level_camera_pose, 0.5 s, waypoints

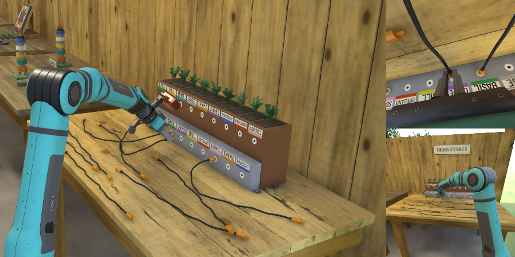R -67 673 1834, 56 76 33, -51 1 86, 12. Base. Camera 1547, 2 32 95, 100 -5 0
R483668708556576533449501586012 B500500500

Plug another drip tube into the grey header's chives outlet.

R487669711556575535446500584000
